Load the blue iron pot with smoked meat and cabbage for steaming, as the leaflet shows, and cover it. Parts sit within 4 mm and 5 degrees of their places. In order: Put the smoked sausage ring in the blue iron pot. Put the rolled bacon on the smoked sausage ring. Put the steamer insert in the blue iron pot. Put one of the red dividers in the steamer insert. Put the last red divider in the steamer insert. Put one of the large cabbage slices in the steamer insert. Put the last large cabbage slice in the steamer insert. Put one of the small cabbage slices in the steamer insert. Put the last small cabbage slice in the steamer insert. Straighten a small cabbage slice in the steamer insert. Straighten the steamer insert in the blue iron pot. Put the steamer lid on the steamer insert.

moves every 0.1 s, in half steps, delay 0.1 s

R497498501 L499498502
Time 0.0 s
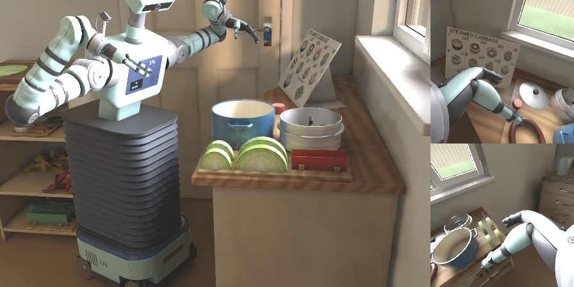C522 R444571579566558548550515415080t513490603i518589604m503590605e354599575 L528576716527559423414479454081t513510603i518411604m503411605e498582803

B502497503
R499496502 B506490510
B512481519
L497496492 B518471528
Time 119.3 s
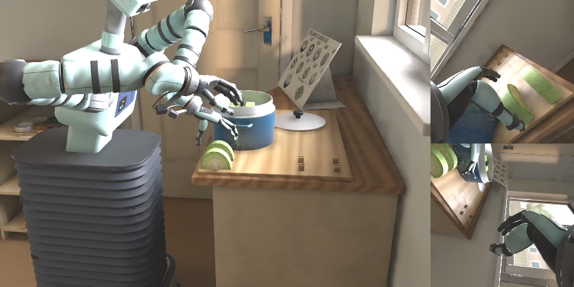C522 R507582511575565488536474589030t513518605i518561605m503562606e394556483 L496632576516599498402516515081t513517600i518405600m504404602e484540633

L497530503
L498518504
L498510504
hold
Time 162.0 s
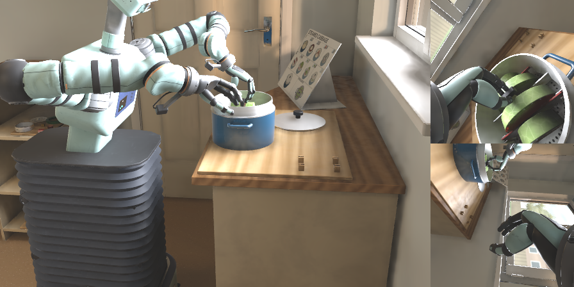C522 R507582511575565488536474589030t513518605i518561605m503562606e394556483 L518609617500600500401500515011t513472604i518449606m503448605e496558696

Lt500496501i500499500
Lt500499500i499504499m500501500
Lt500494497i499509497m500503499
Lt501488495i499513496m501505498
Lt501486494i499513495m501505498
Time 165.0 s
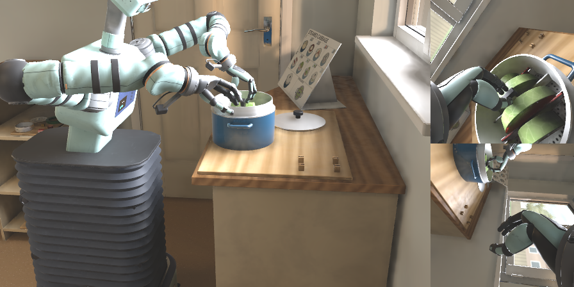C522 R507582511575565488536474589030t513518605i518561605m503562606e394556483 L518609617500600500401500516017t512476604i517447606m504447604e496558695

hold
hold
Lm500499500
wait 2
L498490504
L498480504
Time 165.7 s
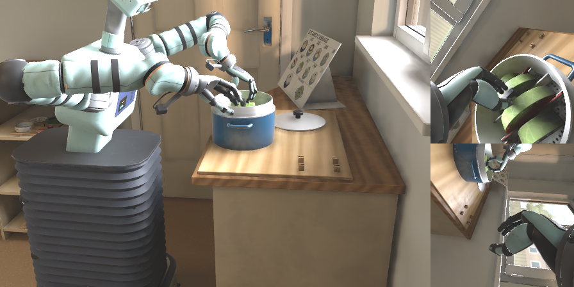C522 R507582511575565488536474589030t513518605i518561605m503562606e394556483 L518609617500600500401500516019t512477604i517445606m504445605e496558696

L497466501
L497452501
L497448501
L499454502
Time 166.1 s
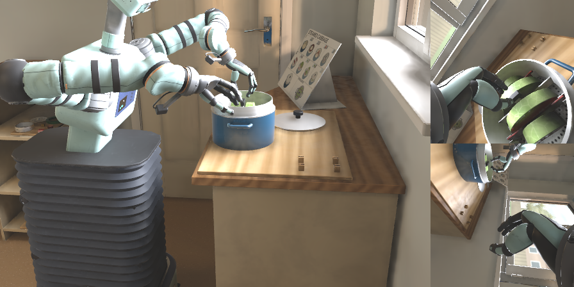C522 R507582511575565488536474589030t513518605i518561605m503562606e394556483 L518603617500600500401500516019t512477604i517445606m504445605e495554696

L499472502
hold
hold
hold
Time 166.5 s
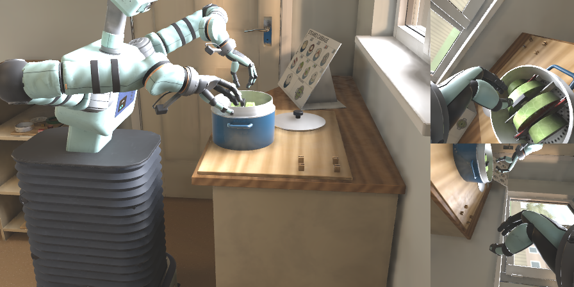C522 R507582511575565488536474589030t513518605i518561605m503562606e394556483 L518597616500600500401500515019t512477604i517445606m504445605e494551696

L497496503t500501500i500498500
Lt500508502i500490502m500507495
Lt500520502i498478501m500517480
Lt500528499i496472498m501518466
Lt501525497i496477496m501509470
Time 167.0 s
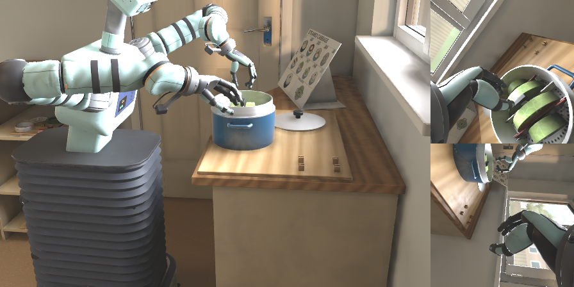C522 R507582511576565488536474589030t513518605i518561605m503562606e394556483 L518597617500600500401500515034t512490606i516429607m504458591e494551696

Li498487497m500501482
Lm501501492
Lm500501495
Lm500500496
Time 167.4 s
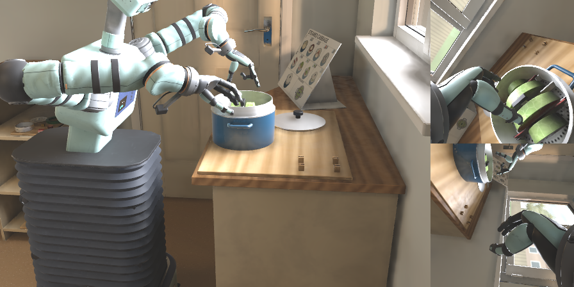C522 R507582511575565488536474589030t513518605i518561605m503562606e394556483 L518597617500600500401500515060t513509603i513411604m505463566e494551696

L506498507497500501500t500490501i499505501
L519498517493500501500t499484501i499511501
L537498534484500501500t500485501i500511501
L558498551474500504500t500494500i500512500
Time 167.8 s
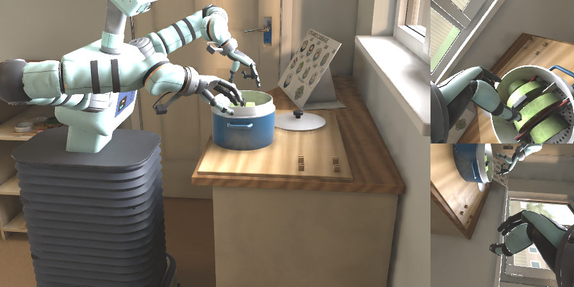C522 R506582511576565488536474589030t513518605i518561605m503562606e394556483 L520597618499600498401500516048t513501605i513417605m505463563e493553698

L575498563467500505500t500495500i500506500
L579498567465500504500i500506500
L579502567463500503500t500495500
L577510564463500503500t500491499i500508500m501500498
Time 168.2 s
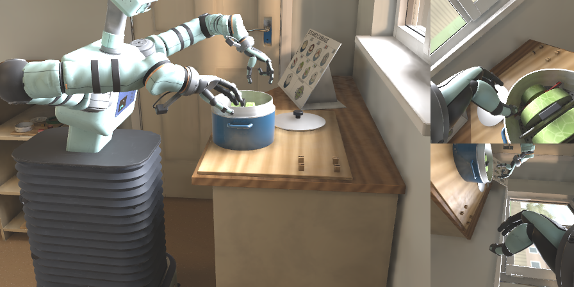C522 R507582512576565488536474589030t513518605i518561605m503562606e394556483 L535597629495597476401499516034t513492605i513428605m505463562e487563713

L574524560465500504500t500501500i500502500m501500500
L567544555464500506500t500502500i500499500
L564558553463498505500t500504500m500500501
L562566552463498505500
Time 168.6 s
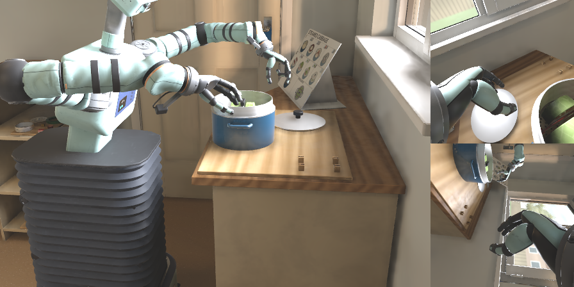C522 R506582511576564488536474589030t513518605i518561605m503562606e394556483 L552602641491587451401499516030t513490604i513432605m506463562e482572722

L560568552465498504500
L557566548465500504500
L548556539471500502500
L534542527479498502500
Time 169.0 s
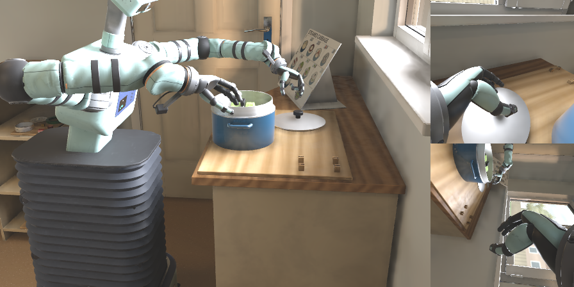C522 R507582512575565488536474589030t513518605i518561605m503562606e394556483 L566616652488570429401499516032t513491604i513430605m505463562e483587722

L518522515488498501500
hold
hold
hold
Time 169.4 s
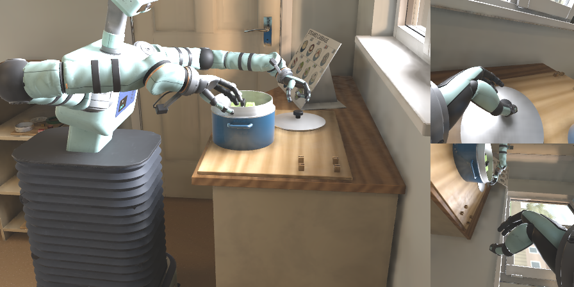C522 R507582512575565488536474589030t513518605i518561605m503562606e394556483 L571623655488562422401500515032t513491604i513430605m505463562e484595719

hold
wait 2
L498496499
L498494499
hold
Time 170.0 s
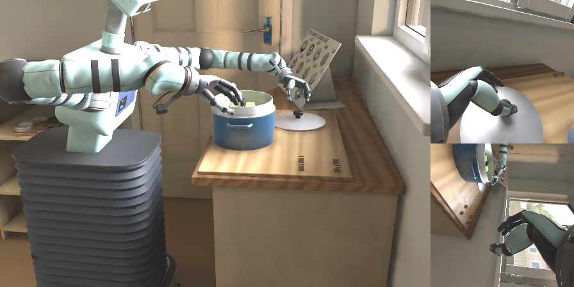C522 R507582512575565488536474589030t513518605i518561605m503562606e394556483 L571623655488562422401500515032t513491604i513430605m505463562e484595719

hold
hold
L498508499
L496520498
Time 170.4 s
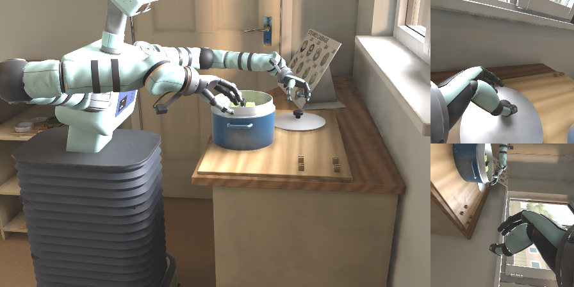C522 R507582511575565488536474589030t513518605i518561605m503562606e394556483 L571623655488562422401500515032t513491604i513430605m505463562e484595719

L496532498
L496536498
L496532500
L497524501
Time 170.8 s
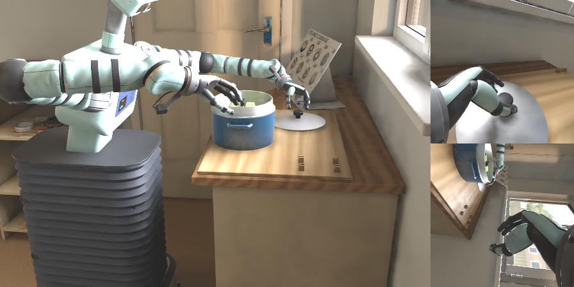C522 R507582511575565488536474589030t513518605i518561605m503562606e394556483 L571630655488562422401500515032t513491604i513430605m505463562e484599718

L498514499
L498506499
hold
L497498501
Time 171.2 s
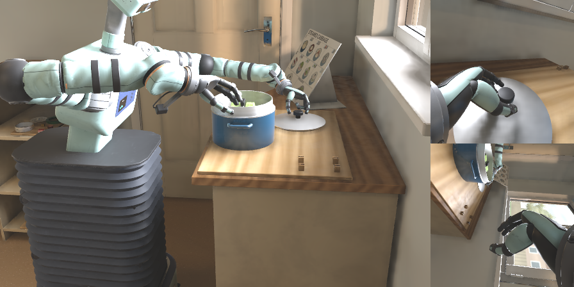C522 R507582511575565488536474589030t513518605i518561605m503562606e394556483 L571634655488562422401500515032t513491604i513430605m505463562e484601718

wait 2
Lt500496500i500503500
Lt500494500i500505500
Li500505500
Lt500496500i500505500
Lt500496500i500505500
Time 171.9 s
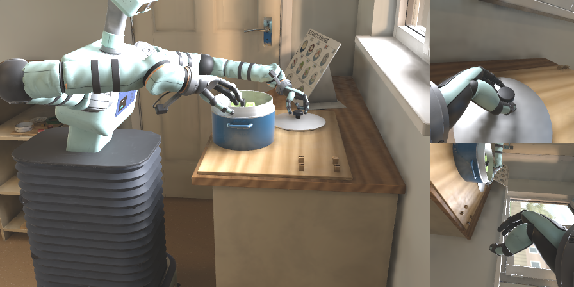C522 R507582511575565488536474589030t513518605i518561605m503562606e394556483 L571634655488562422401500515024t513486604i513435605m505463562e484601718

Lt500496500i500505500
Lt500496500i500499500
Lt500496500i500499500
Li500506499
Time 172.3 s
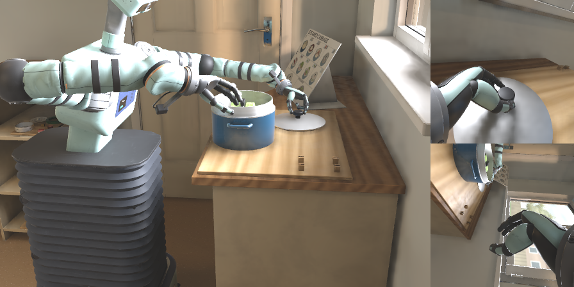C522 R507582511575565488536474589030t513518605i518561605m503562606e394556483 L571634655488562422401500515020t513482604i513437605m505463562e484601718

Lt500490498i501514498m500500498
Li501513498m500500497
Lt501489498i502512498
Lt501488497i502512497m500500497
Li501513497
Lt501487497m500500497
Li501514497
L497492501t501486497m500500497
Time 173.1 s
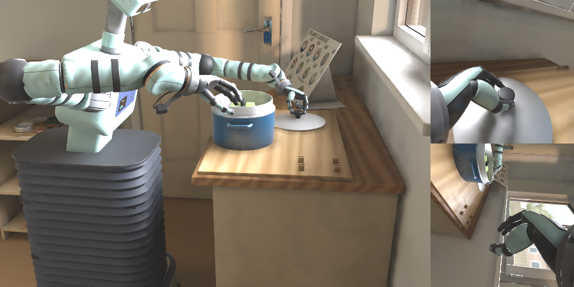C522 R507582511575565488536474589030t513518605i518561605m503562606e394556483 L571634655488562422401500515017t513481604i512440605m506463557e484601718

L497484501i502515497e505490498
L497466501t501485496i502515496m500500498e506480501
L497448501t502483495i502518495m500499498e505472502
L497422501t503480495i503520494e506462505
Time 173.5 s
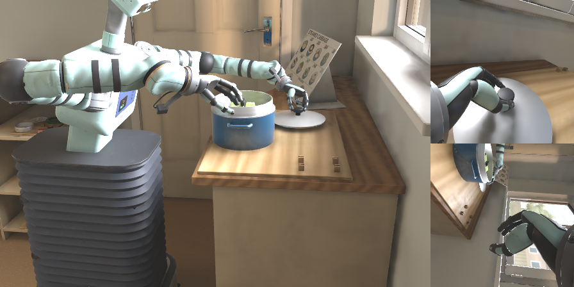C522 R507582512575565488536474589030t513518605i518561605m503562606e394556483 L571629655488562422401500515017t512481604i512440605m506463554e484599718

L496402500t503478493i503522493e506454505
L487398494500504500500t503476492i504524492e505454502
L478398486498510499500e504456500
L465406475498514499500
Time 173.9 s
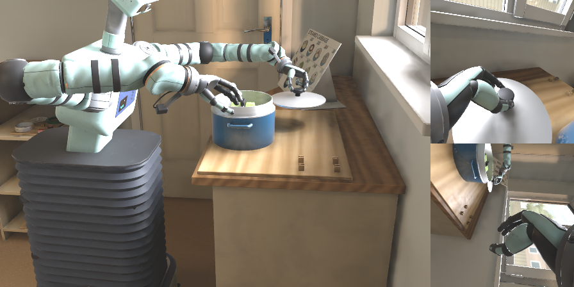C522 R507581512576564488536474589030t513518605i518561605m503562606e394556483 L569610654486562423401500517017t512481604i512440605m506462553e484589720

L455414468500518500500
L447424463500520500500
L440438457500522500500
L434458452500522500500
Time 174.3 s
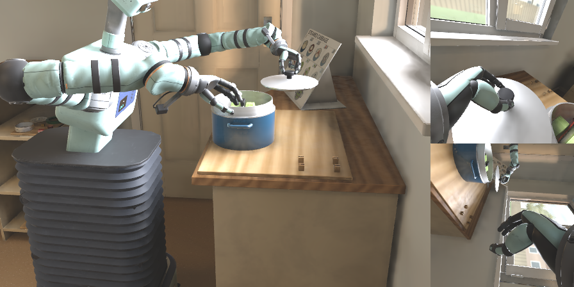C522 R507582512575565488536474589030t513518605i518561605m503562606e394556483 L557591645475562426405500532017t512481604i512440605m506462553e483580722

L427478449500522500500
L422492445500522500500
L420498444497520501500
L420502444497520501500e500500500
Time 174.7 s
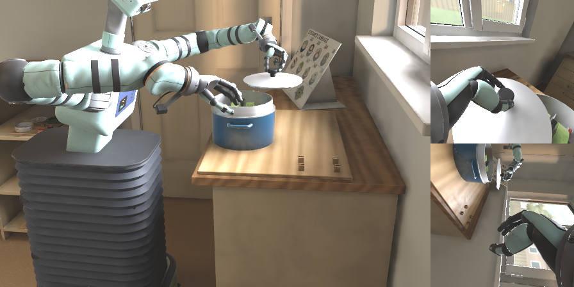C522 R507582512575565488536474589030t513518605i518561605m503562606e394556483 L543589635465563430411500545017t512481604i512440605m506462553e482579723

L420506444500522500500e504500495
L421508442500522500500
L426508446499520502500
L443506461500516500500
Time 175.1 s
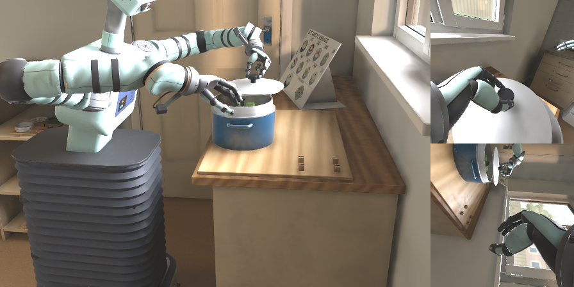C522 R507582511576565488536474589030t513518605i518561605m503562606e394556483 L525591622455562436418500558017t512481604i512440605m506462553e482578723

L463502474500510500500
L482500487
L493498497
hold
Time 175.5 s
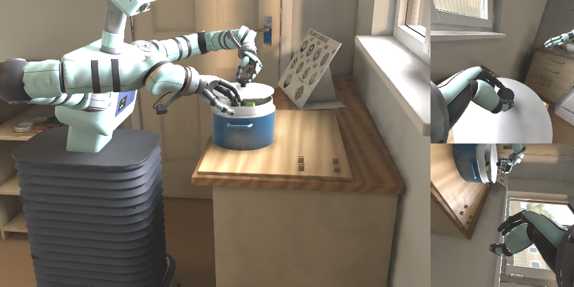C522 R507582511575565488536474589030t513518605i518561605m503562606e394556483 L519592618451562439422500562017t512481604i512440605m506462553e483579721

L497496503498502499500
hold
L499496502500500500500
hold
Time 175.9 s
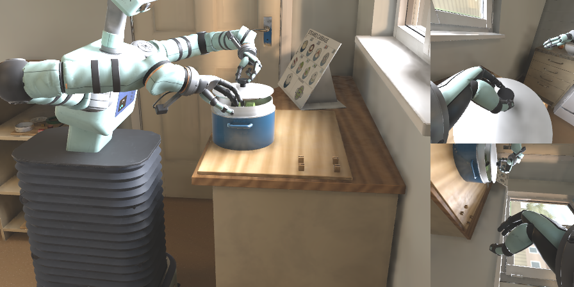C522 R507582511575565488536474589030t513518605i518561605m503562606e394556483 L519593618451562439422500563017t512481604i512440605m506462553e483580721

L497496501
L497500501
L497508501501500498500
L496514500
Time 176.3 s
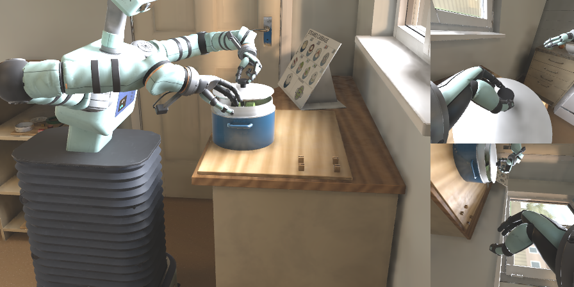C522 R507582511575565488536474589030t513518605i518561605m503562606e394556483 L519593618451562439422500563017t512481604i512440605m506462553e483580721

L496514500501500498500
L497514501
L499512502
L499508502
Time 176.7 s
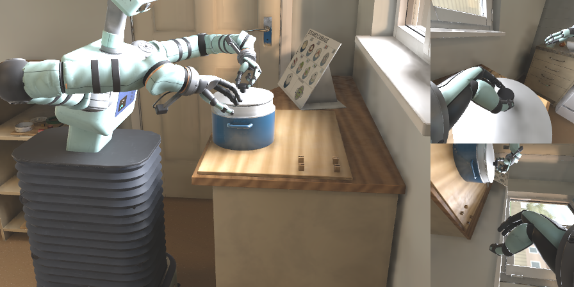C522 R507582511575565488536474589030t513518605i518561605m503562606e394556483 L518598617452563439422501563017t512481604i512440605m506462553e483582721

L497504501
L497500501
hold
hold
hold
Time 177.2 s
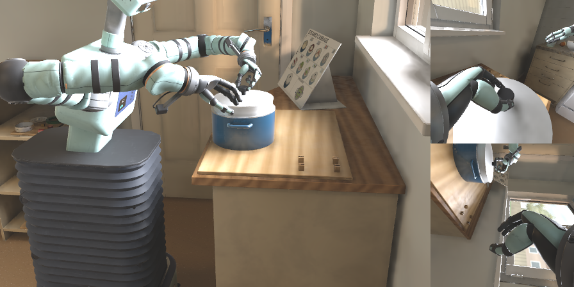C522 R507582511575565488536474589030t513518605i518561605m503562606e394556483 L518599617452563439422501563017t512480604i512440605m506462553e483582722

hold
L497498503
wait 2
Lt502482496i503519495
Lt501494499i501506499
Lt500501500i500499500
L497498501t500501500i500499500
Lt500501500i500499500
Lt500502500i500498500
Lt500506500i500495500m500500501
Lt500508500i500493500m500501505
Lt501506500i501495500m500502506
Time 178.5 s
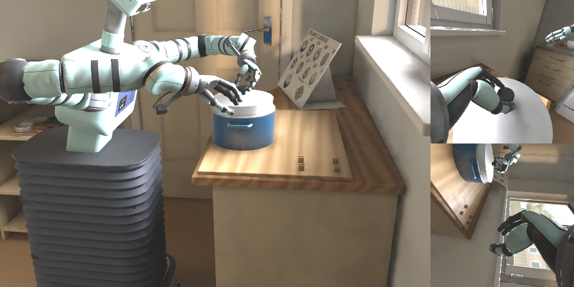C522 R507582511575565488536474589030t513518605i518561605m503562606e394556483 L518599618452563439422501563027t512488604i512433606m506463555e483582722

Li501498500m500501506
Lm500500504
Lm500499503
hold
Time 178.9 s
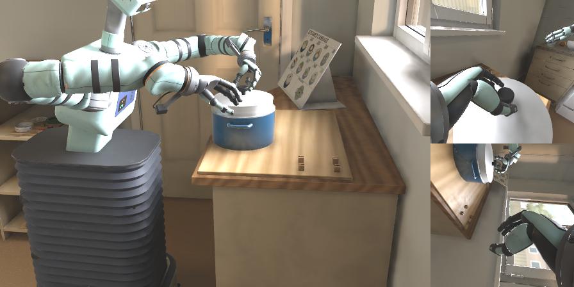C522 R507582511575565488536474589030t513518605i518561605m503562606e394556483 L518599618452563439422501563031t513491604i513431606m506463561e483582722

hold
L499490502t500499500
L499480502
L497466501
L497452501
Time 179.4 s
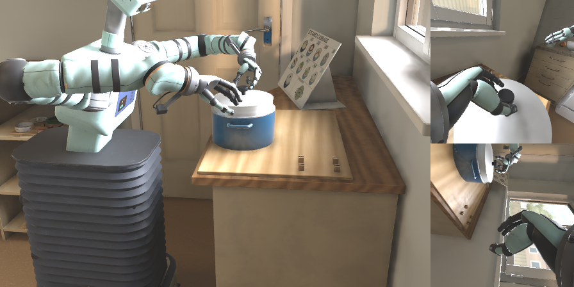C522 R507582511575565488536474589030t513518605i518561605m503562606e394556483 L518597618452563439422501563031t513490604i513431606m506463562e483582722

L497448501
L497454501
L497472501
hold
